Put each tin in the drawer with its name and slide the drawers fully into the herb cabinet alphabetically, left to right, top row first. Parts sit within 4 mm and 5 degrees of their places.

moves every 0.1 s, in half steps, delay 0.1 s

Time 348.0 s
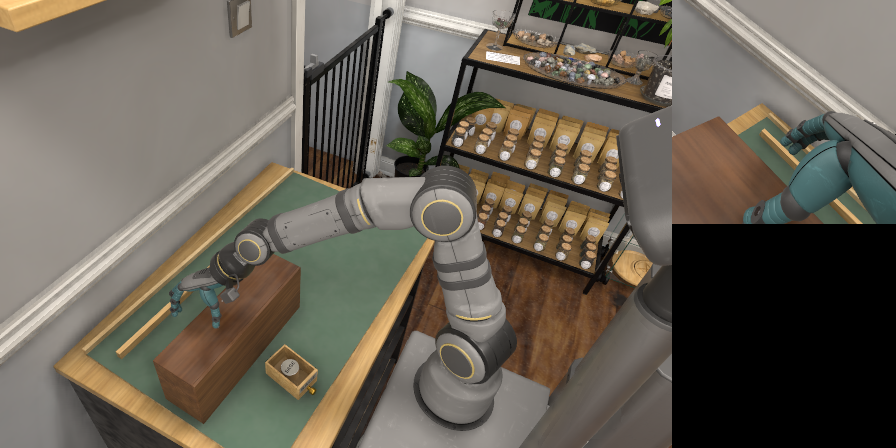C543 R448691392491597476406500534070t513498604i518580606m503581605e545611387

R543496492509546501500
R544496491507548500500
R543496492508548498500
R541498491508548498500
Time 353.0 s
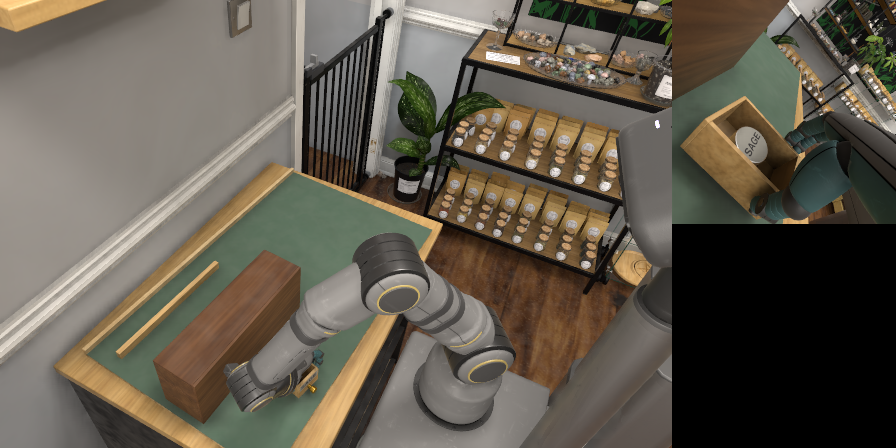C543 R497723382512598515561481577053t513507605i517573605m503573605e526620361

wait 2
R499498502
R499498502
R499496502
R496482502500498500500
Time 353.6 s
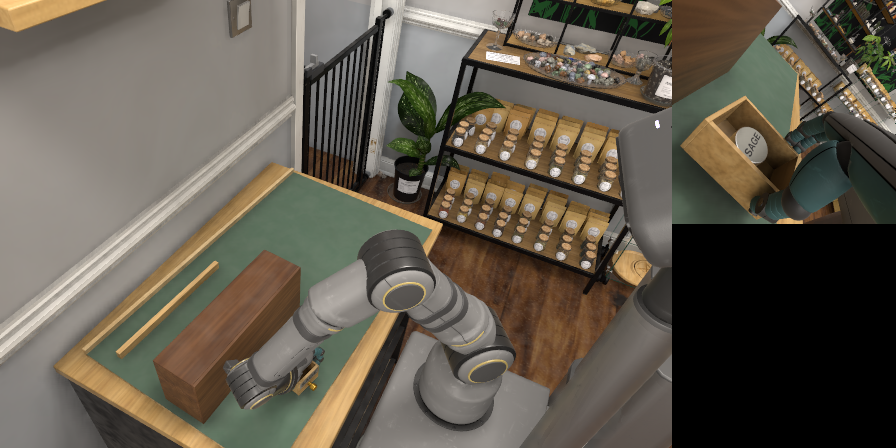C543 R497721382512598515561481577053t513507605i517573605m503573605e527620362

R493462503500494500500
R488428504500488500500
R485402505500482500500
R481378504500478500500
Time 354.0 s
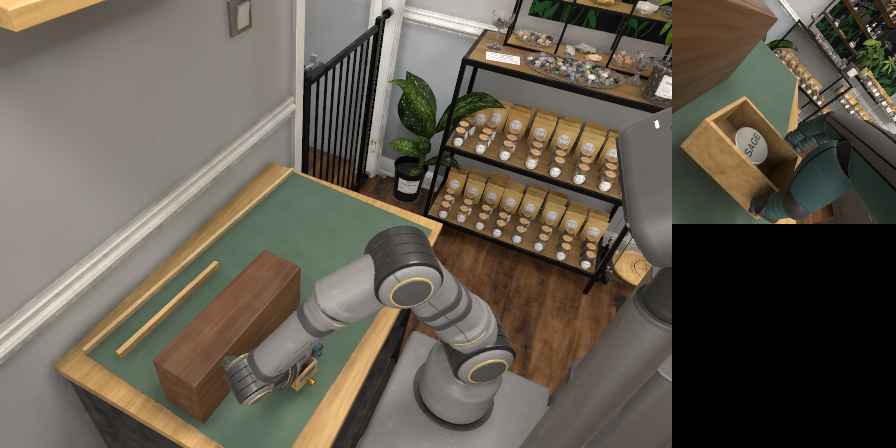C543 R496713383511598515558481579053t513507605i517573605m503573605e533615362

R478372505500476500500
R474382507500472500500
R468400508501466498500
R463432509501460498500
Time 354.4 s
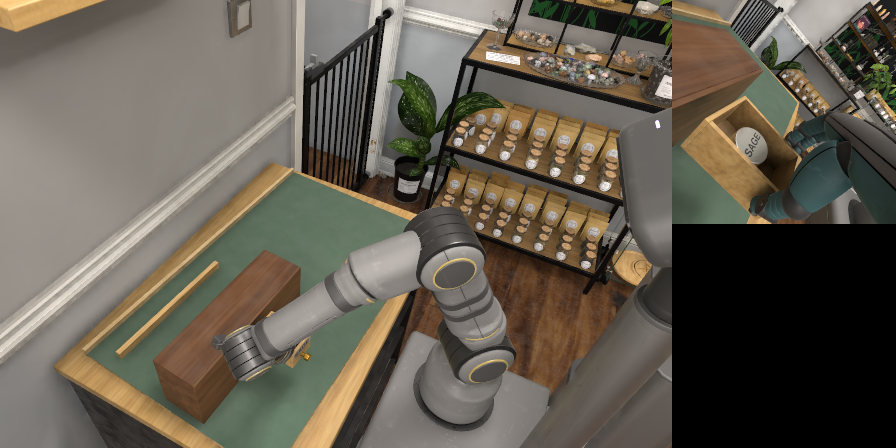C543 R492692383509598516545481587053t513507605i517573605m503573605e544609364

R459458509501456498500
R456482509498454499500
R455492511498452499500
R455498511500452500500t500525496i500484499
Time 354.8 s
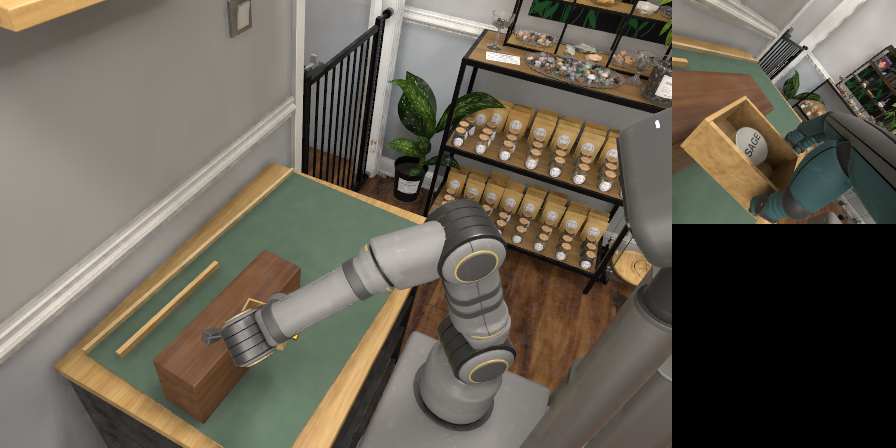C543 R484685385505598518520481596053t513507605i517573605m503573605e548608365

R455498511500452500500
R456498509500452500500
R455498511500452500500
R455500511500452500500
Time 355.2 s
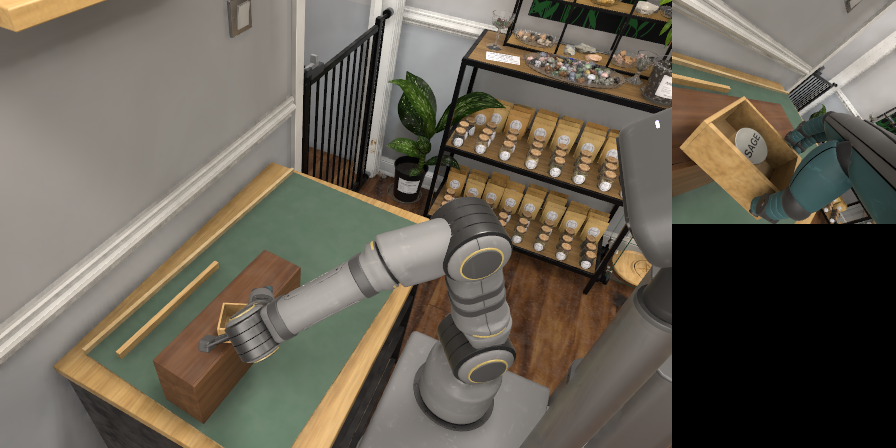C543 R477685386501598519495481598053t512507605i517573605m503573605e549607366

R455498511500452500500
R455498511500450500500
R455498511500450500500
R455498511500452500500
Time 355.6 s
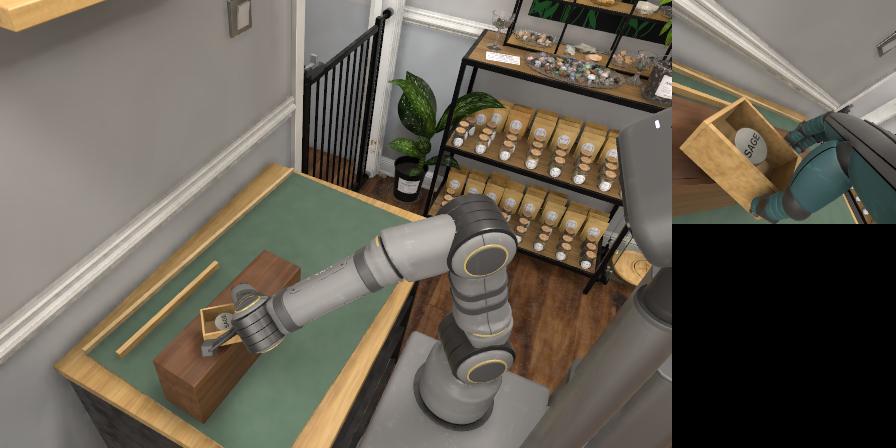C543 R468685388496598518463481591053t512507605i517573605m503573605e551607367

R455498511500452500500
R456498512500452500500
R456498512500452500500
R455498511499452502500
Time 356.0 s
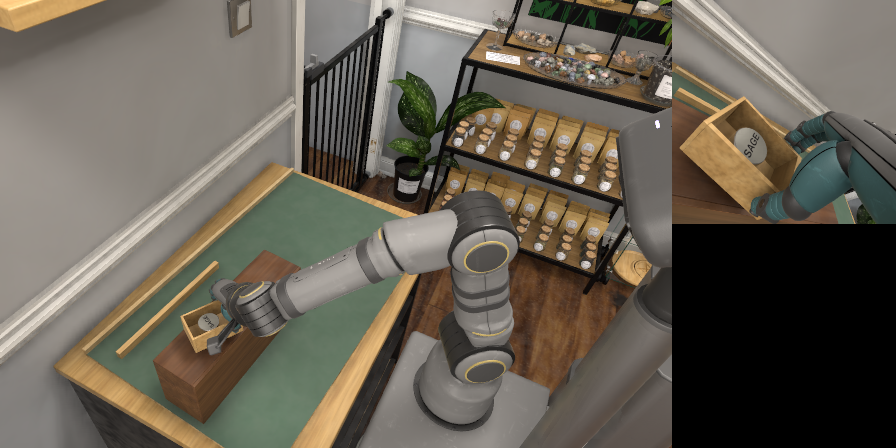C543 R460685390491598517438481577053t512507605i517573605m503573605e552607368

R454498513499452502500
R454498513500452500500
R454498513500452500500
R455498511500452500500
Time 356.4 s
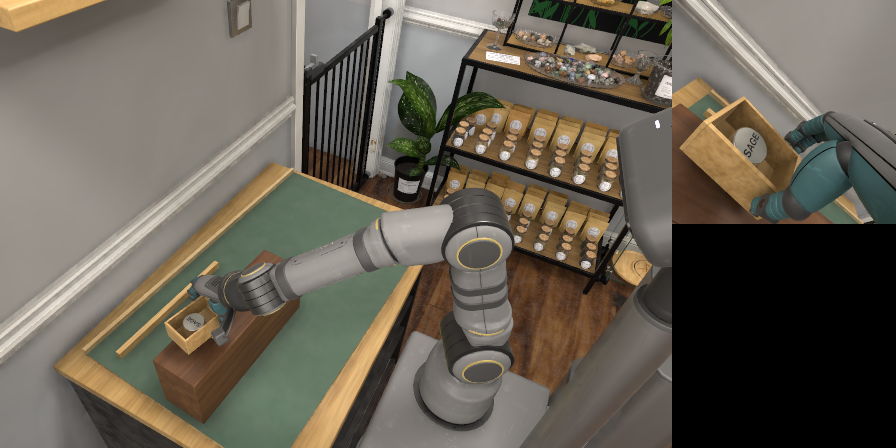C543 R452685392487598513419482556053t512507605i517573605m503573605e550607370

R455498511500452500500
R455498511500452500500
R454500513500450500500t502525496
R454500513500450500500
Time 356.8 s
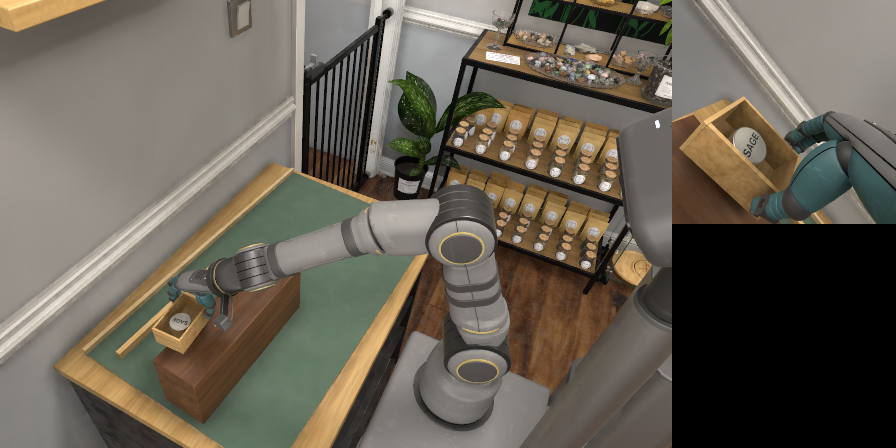C543 R445685393485598510408482534053t512507605i517573605m503573605e547608373

R454498513502450501500
R454496513502452501500
R455496511500450500500
R454496513499450502500
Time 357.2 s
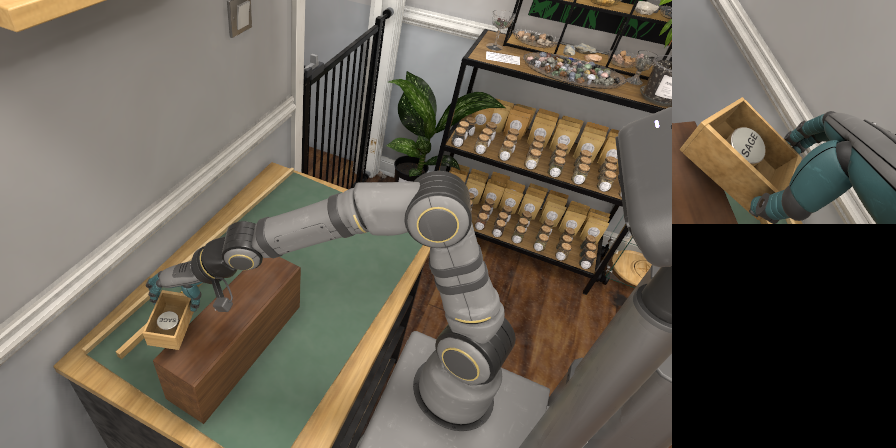C543 R437685395483598506402483505053t512507605i517573605m503573605e542612386

R454496513499450502500
R454496513499452502500
R455498511502452501500
R455506511502452501500
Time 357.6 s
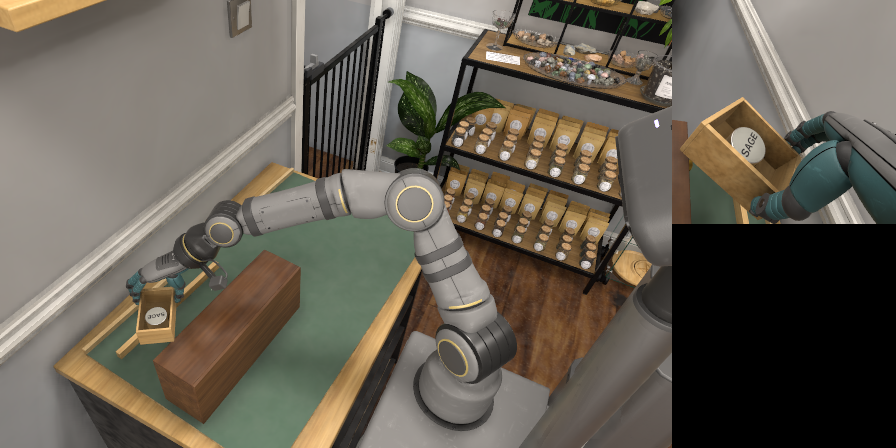C543 R427684397482598499405482473053t512507605i517573605m503573605e535627406

R455516511502452501500
R455542511500454500500
R459568509499458502500
R466600509499464502500
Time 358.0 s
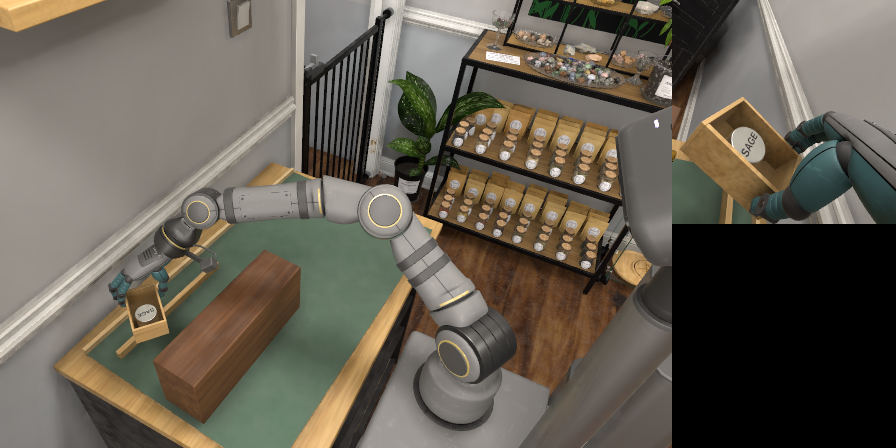C543 R420688399483598495417483447053t512507605i517573605m503573605e524644410

R472616506500470500500
R482612498502472501500
R492594487502470501500
R502560478502466504500
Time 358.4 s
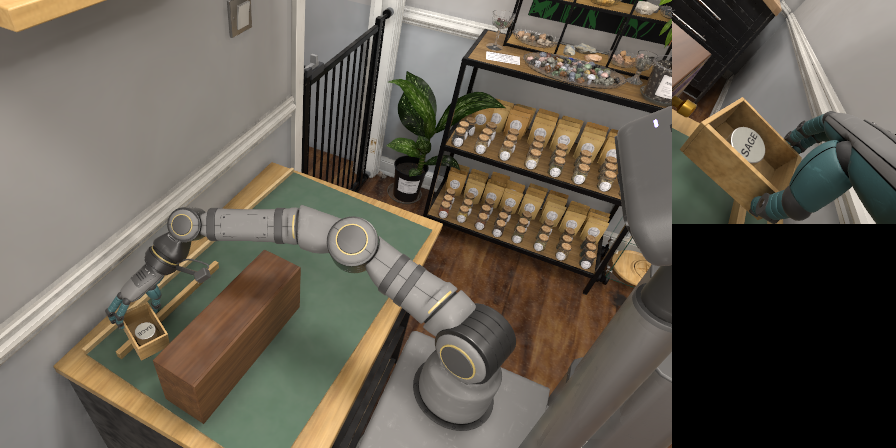C543 R415708399484598492428482432053t512507605i517573605m503573605e515661406

R510532470502464504500
R511512472503468502500t503525496
R510504478502476501500
R507500485
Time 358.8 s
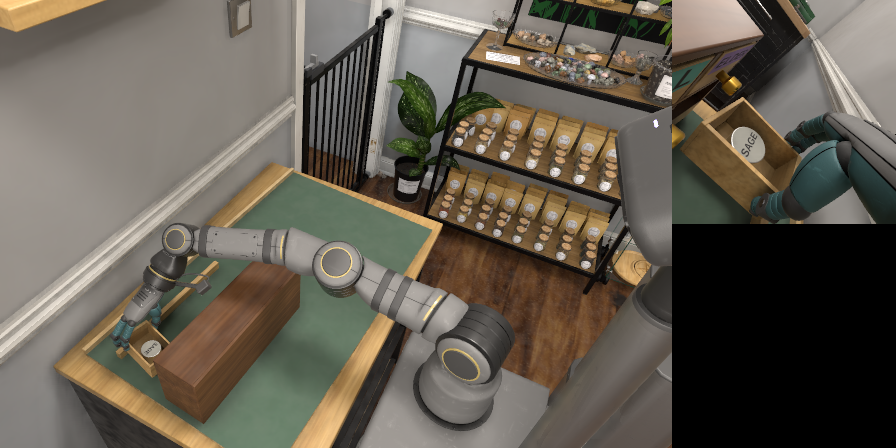C543 R416714395484598490442482420053t513507605i517573605m503573605e512666402

R504498493500494500500
hold
hold
hold
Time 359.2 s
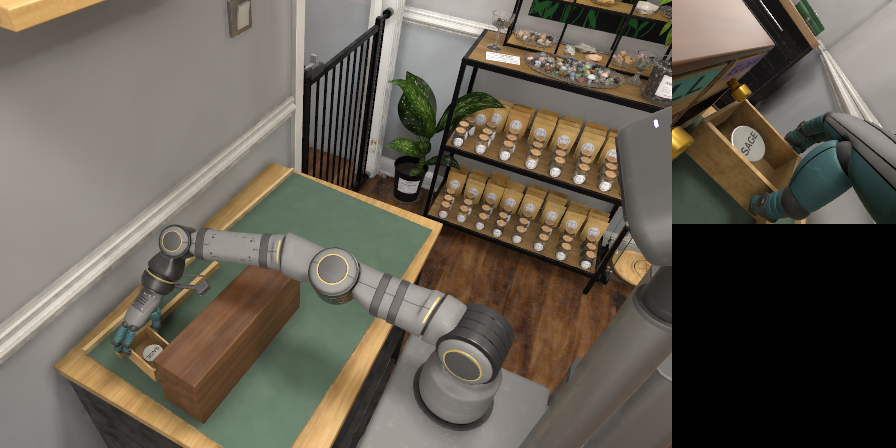C543 R417714393484598489447482417053t514507605i517573605m503573605e510668400

R503496499503500499500
R507494497507498500500
R512494496
R513498494
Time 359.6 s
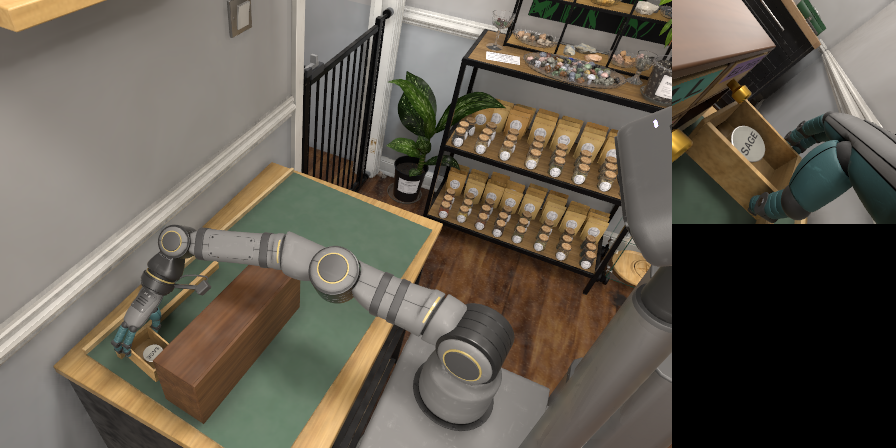C543 R417714393484598491448484416053t514507605i517573605m503573605e511666401

R513498494
R512498496
R512494500t500525496m501491499
R508492505498498499500
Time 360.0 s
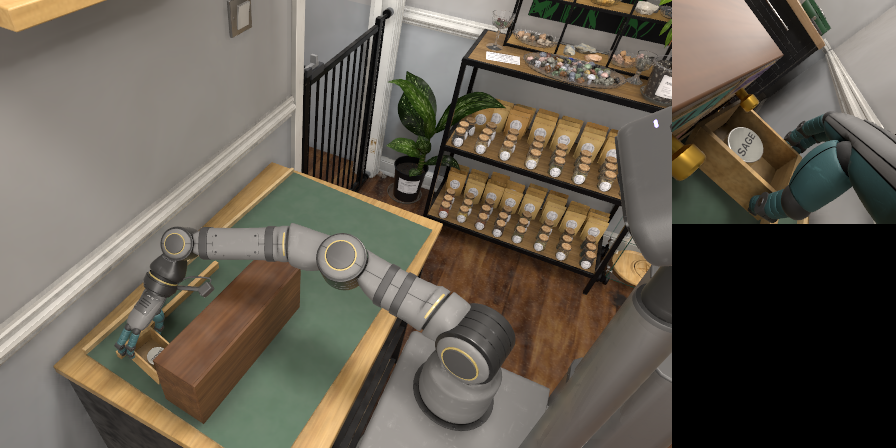C543 R419714392484598492448485416053t514507605i517573605m503573605e514662406

R503496502497494493500
R502502497493490488500
R503508492492490487500
R508508491493490488500e460550422
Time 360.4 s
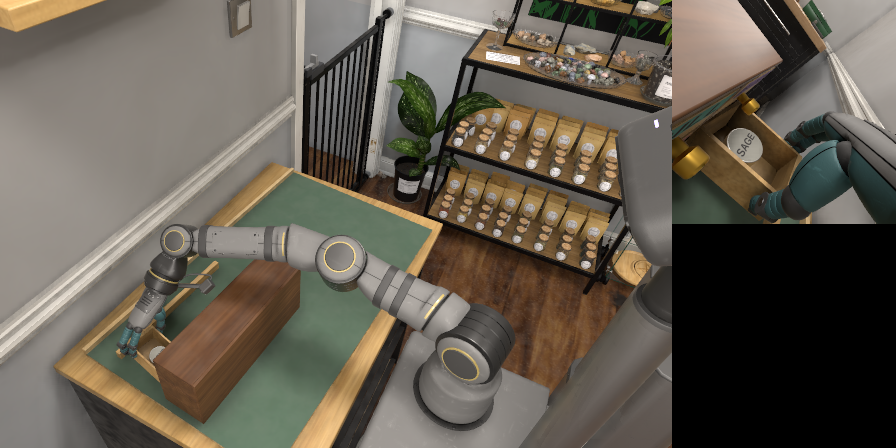C543 R420713391489599490451485414053t514507605i517573605m504573605e510667399

Re475534443
R508502495
hold
hold
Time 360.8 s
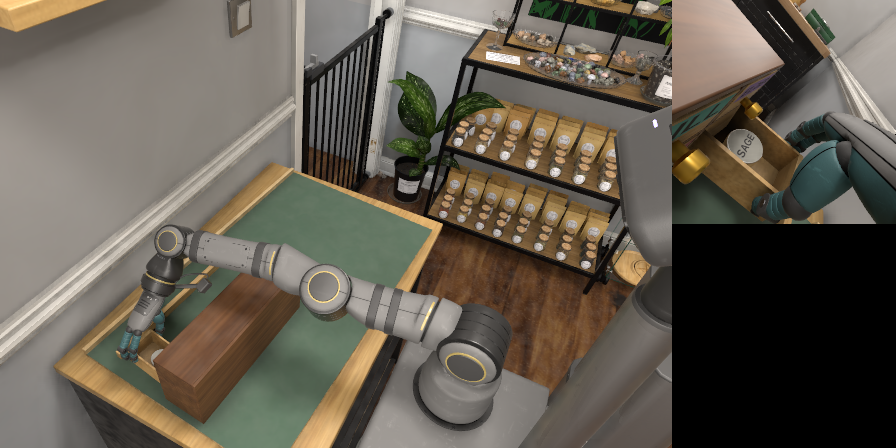C543 R420714390492599487453485413053t511508604i517573605m503573605e507671393

hold
hold
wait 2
R503498502501500498500t505524496m500490499
R502494504e505490515
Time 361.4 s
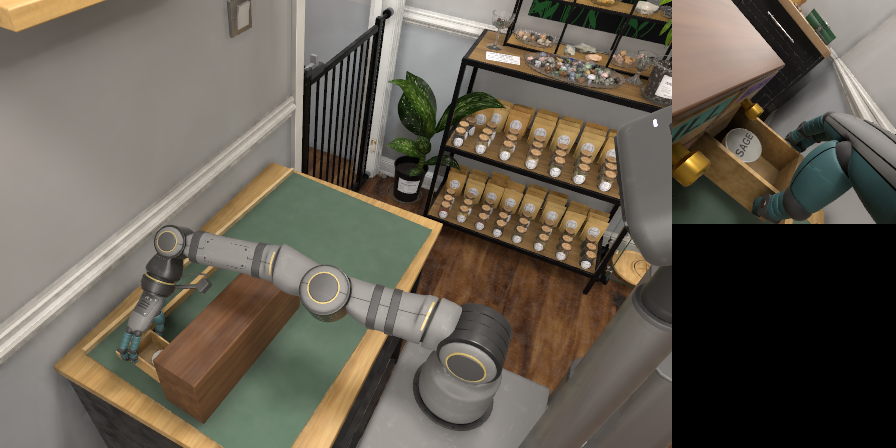C543 R421714390493599487453485413053t511508604i517573605m503574605e507671392

R502490501503502499500e507484519
R502490501503500499500e510482521
R500492500503500499500e505488510
Re503496507
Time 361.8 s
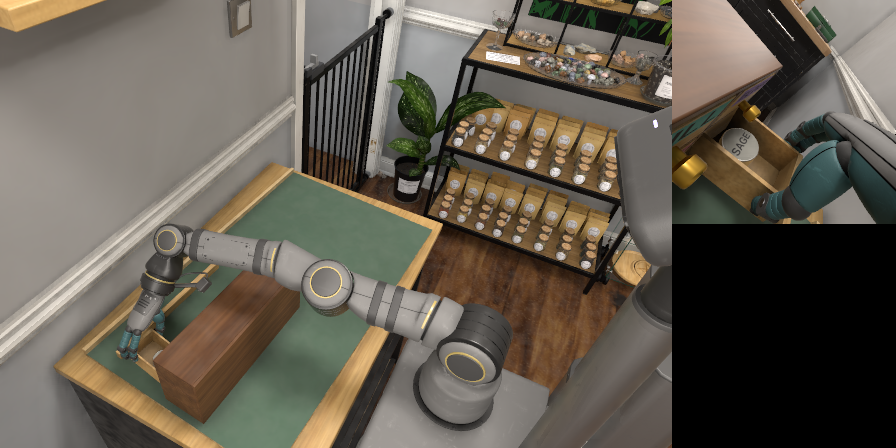C543 R421713390493599489452487413053t513508604i517573605m503573605e508668395

hold
hold
R502498501
Re503496509
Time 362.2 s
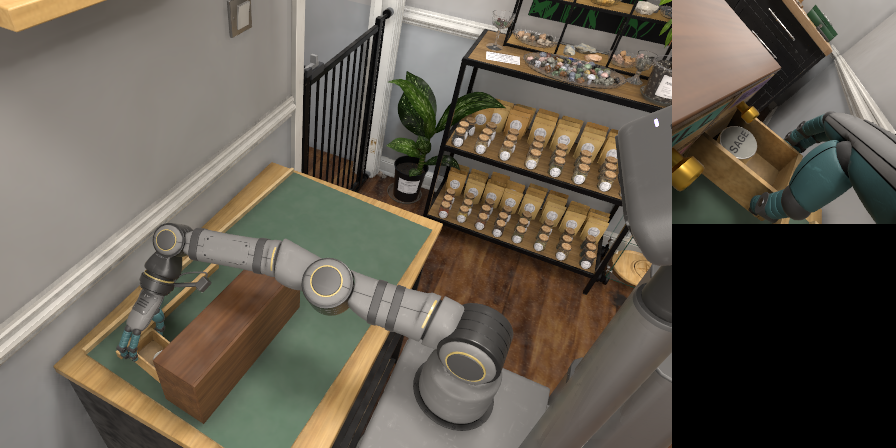C543 R420713390493599489452487413053t513508605i517573605m503573605e508669394

hold
hold
hold
R502496501501502498500
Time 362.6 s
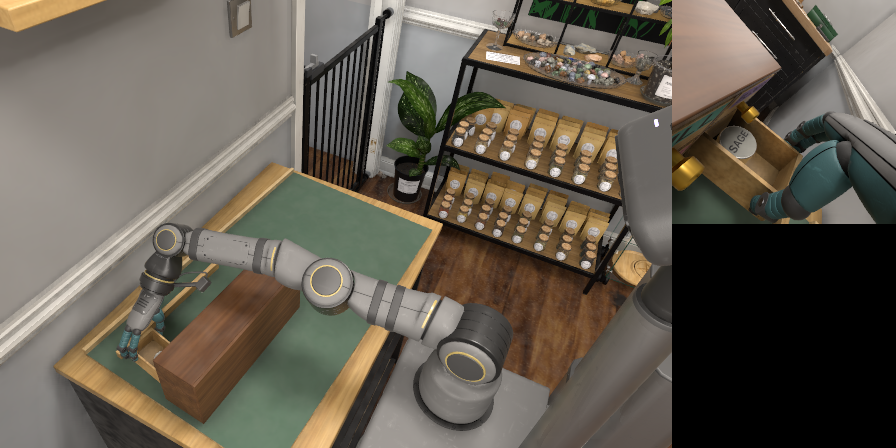C543 R421713390493599489452487413053t513508605i517573605m503573605e508668394

R501494503499504497500
R501492503
R501492503498504499500e504492512
Re506492513
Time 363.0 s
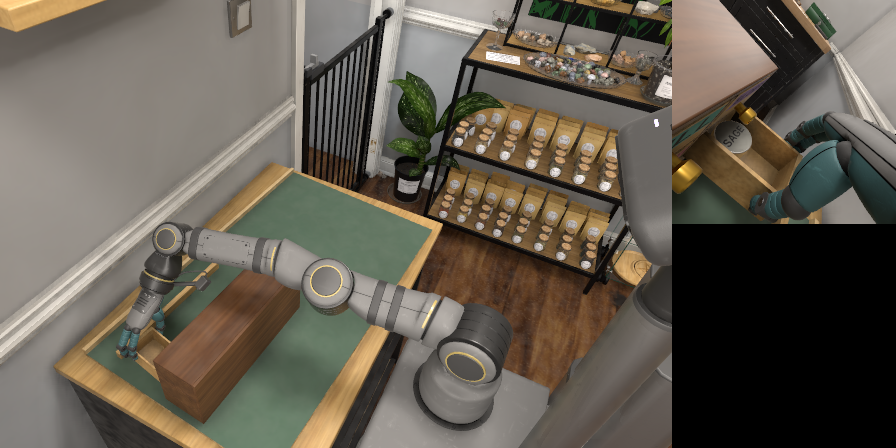C543 R420712390494599489450488414053t514508605i517573605m503573605e508668394

R503496502498502499500
hold
R506500499498500496500
R506502499
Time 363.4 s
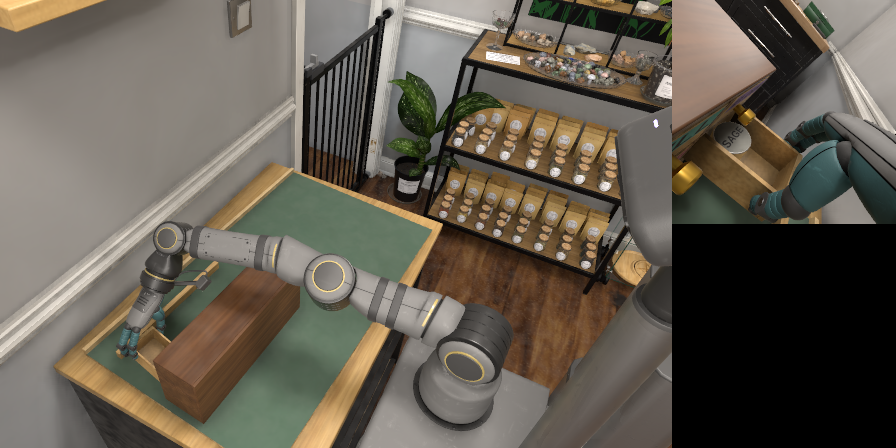C543 R421712391495599489449487415053t514508605i517573605m503573605e508667396

R507502497498500496500t501525496
R507502497498500496500
R507502497498498496500
hold
